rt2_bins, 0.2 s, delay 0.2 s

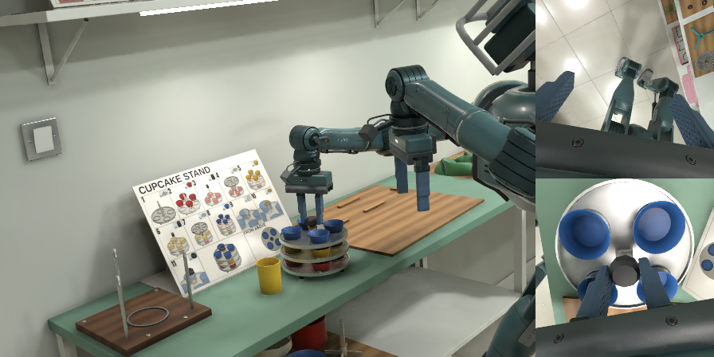R 545 -129 132, 0 0 -100, 96 -30 0, 32. L 311 268 302, 0 0 -100, 26 -97 0, 110. Base. Camera 366 1520 689, 16 -95 -26, -98 -14 -10

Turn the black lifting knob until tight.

0 128 128 128 127 128 211 145 128 128 128 128 128 128 0 128 128 128
